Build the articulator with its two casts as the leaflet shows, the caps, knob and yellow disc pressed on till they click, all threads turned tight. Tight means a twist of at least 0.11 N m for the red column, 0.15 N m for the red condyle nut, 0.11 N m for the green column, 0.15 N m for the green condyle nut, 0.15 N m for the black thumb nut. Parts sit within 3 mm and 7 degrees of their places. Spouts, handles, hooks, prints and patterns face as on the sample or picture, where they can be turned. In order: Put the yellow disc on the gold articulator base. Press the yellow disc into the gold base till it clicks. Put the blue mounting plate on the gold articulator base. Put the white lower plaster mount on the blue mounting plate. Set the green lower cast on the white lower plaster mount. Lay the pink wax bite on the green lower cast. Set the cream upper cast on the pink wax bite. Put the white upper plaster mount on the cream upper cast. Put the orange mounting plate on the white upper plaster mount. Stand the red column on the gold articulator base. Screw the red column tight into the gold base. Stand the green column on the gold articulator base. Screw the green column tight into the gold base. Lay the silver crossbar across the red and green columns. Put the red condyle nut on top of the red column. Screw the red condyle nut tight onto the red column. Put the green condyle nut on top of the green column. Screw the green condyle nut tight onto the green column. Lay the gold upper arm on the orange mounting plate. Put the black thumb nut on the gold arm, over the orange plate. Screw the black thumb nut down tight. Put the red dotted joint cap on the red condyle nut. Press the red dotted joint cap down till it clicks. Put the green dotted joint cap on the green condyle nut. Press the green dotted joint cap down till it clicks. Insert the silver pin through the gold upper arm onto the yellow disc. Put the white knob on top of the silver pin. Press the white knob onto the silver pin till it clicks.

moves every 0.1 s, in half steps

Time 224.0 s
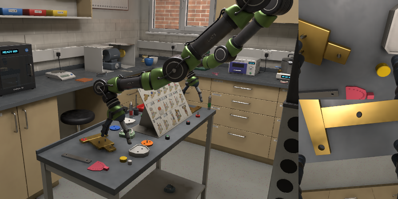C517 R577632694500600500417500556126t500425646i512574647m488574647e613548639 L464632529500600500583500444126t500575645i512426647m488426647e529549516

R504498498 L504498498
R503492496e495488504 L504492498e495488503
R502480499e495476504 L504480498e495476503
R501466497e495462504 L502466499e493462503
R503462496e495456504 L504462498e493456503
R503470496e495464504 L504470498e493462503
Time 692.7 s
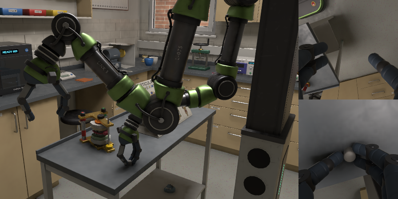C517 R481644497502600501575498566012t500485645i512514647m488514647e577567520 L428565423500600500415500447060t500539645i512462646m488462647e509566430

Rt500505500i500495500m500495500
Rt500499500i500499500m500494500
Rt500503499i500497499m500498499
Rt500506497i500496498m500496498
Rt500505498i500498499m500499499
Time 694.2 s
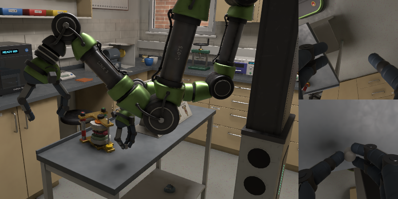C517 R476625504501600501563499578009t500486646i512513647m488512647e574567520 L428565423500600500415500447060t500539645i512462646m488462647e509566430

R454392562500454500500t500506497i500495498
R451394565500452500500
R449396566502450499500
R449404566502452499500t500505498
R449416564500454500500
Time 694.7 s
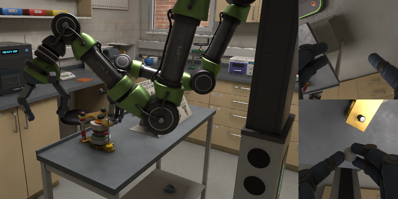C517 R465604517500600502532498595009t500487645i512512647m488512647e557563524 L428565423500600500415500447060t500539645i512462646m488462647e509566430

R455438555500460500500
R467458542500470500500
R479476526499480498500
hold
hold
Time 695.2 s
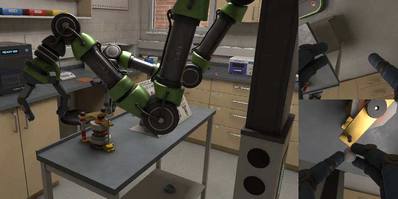C517 R458597524501600501514499599009t500487645i512512647m488512647e545557528 L428565423500600500415500447060t500539645i512462646m488462647e509566430

hold
hold
hold
R501504502503500501500
R497508504505500502500
R493518503509502500500
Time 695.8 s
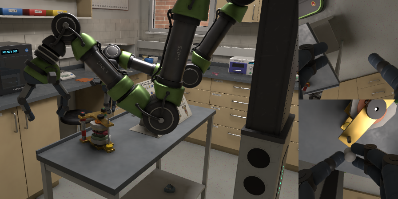C517 R458598525500600502514498599009t500487645i512512647m488512647e544557528 L428565423500600500415500447060t500539645i512462646m488462647e509566430

R490526502509502500500
R492532502
R498534501
R501528502
R503522501
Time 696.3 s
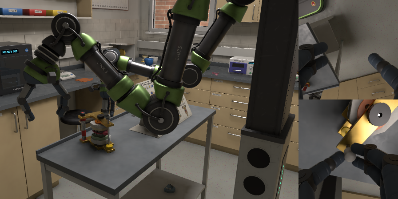C517 R456604525501600506515494599009t500487645i512512647m488512647e544557527 L428565423500600500415500447060t500539645i512462646m488462647e509566430

R503514501
R504510500
hold
hold
hold
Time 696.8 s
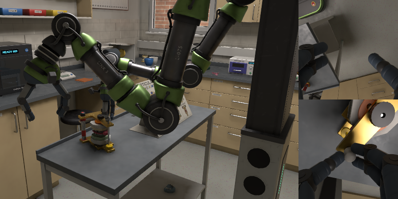C517 R456606525500600506515494599009t500487645i512512647m488512647e544557527 L428565423500600500415500447060t500539645i512462646m488462647e509566430

R503500501t500502499i500497499m500497499
R504498503t500501500i500500501m500500501
R504490503496500500500t500499500i500502500m500502500
R503482501492500502500t500497500i500503500m500503500
R503480501492500502500
hold
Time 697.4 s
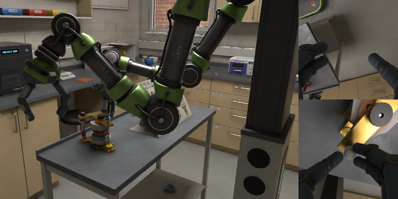C517 R456604525500600503515497599014t500484645i512515647m488515647e544557528 L428565423500600500415500447060t500539645i512462646m488462647e509566430

R503492501i500501500m500502500
hold
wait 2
Rt500503500i500495499m500495499
R503500501t500504500i500494499m500494499
Ri500494500m500494500
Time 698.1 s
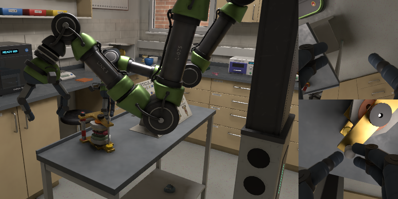C517 R456603525500600502515498599011t500485645i512513646m488513647e544557528 L428565423500600500415500447060t500539645i512462646m488462647e509566430

Rt500504500i500495500m500495500
R504500500t500504500i500496500m500495500
Rt500504500i500495500m500495500
R504502500t500499500i500495500m500495500
R504504500t500505498i500496498m500496498
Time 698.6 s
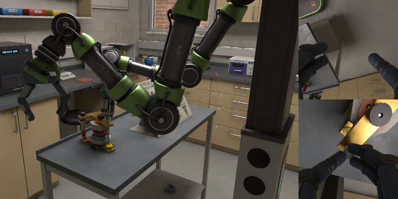C517 R456603525500600502515498599003t500488646i512507647m488508647e544557528 L428565423500600500415500447060t500539645i512462646m488462647e509566430

R504510500t500506497
R505514502t500509497i500497498m500496498
R507520501
R508526503t500507498i500495498m500494498
R510534502t500506498
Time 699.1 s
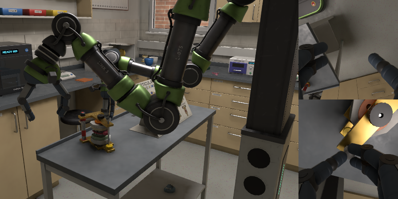C517 R456604525499600503515498599002t500490645i512508647m488509647e544557528 L429565423500600500415500447060t500539645i512462646m488462647e509566430

R510538502
R511542504
R511542504
R511542504
hold
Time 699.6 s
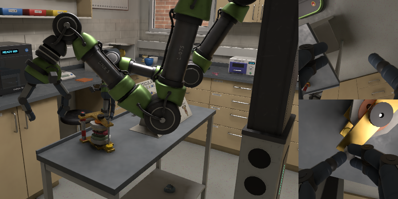C517 R456605525498600503515498599002t500489644i512508646m488509646e544557528 L429565423499600500415499447060t500539645i512462646m488462647e509566430

R510532502
R507524501
R507516501
R504510500
hold
hold
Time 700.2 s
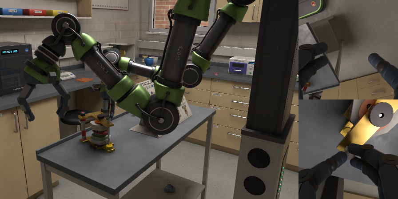C517 R456604525499600502515498599002t500490644i512508646m488509647e544557528 L428565423500600500415500447060t500539645i512462646m488462647e508566430

hold
hold
hold
hold
R505510502t500501500i500499500m500498499
R505506502t500481504i500519503m500518503
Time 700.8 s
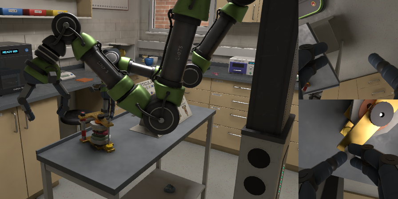C517 R456604525500600502515498599002t500490644i512508647m488509647e544557528 L429565423500600500415500447060t500539645i512462646m488462647e509566430

R503498501t500459503i500539503m500535503
R500490500t500454500i500546500m500541501
R500482500i500536497m500536497
R502480499
R502476499
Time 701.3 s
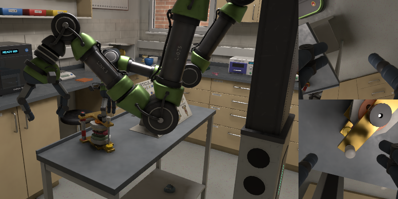C517 R456603525500600502515498599095t500443646i512555647m488554648e544557528 L428565423500600500415500447060t500539645i512462646m488462647e509566430

R497466499m500504499
R479448497i500501500
R460428495
R436412491498500501500
R418404486
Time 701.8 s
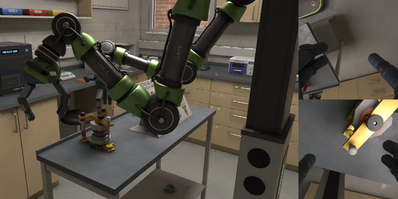C517 R450591524500600502515498599100t500441645i512558647m488558647e537553528 L428565423500600500415500447060t500539645i512462646m488462647e509566430

R406400483
R401402483498500501500
R404412484
R414426486498500501500
R433448490
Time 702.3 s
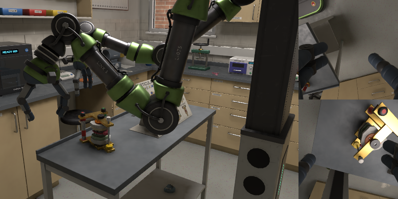C517 R429572520500600501515499599100t500441645i512558647m488558647e516535529 L428565423500600500415500447060t500539645i512462646m488462647e509566430

R455468493
R478484495
R493492499
hold
hold
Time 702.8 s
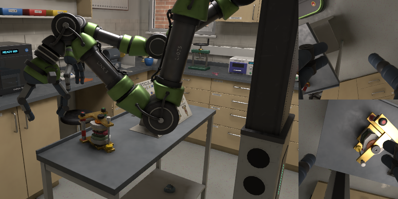C517 R423568519500600501515499599100t500441645i512558647m488558647e510528528 L428565423500600500415500447060t500539645i512462646m488462647e509566430

hold
hold
hold
hold
hold
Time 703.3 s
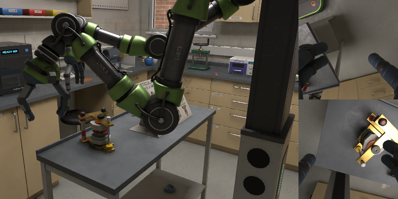C517 R422568519500600501515499599100t500441645i512558647m488558647e510528528 L428565423500600500415500447060t500539645i512462646m488462647e509566430

hold
hold
hold
hold
hold
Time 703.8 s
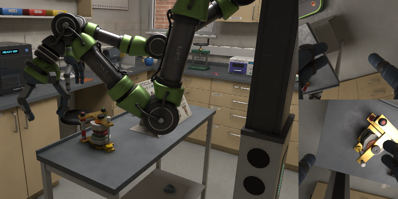C517 R422568519500600501515499599100t500441645i512558647m488558647e510528528 L428565423500600500415500447060t500539645i512462646m488462647e509566430

done
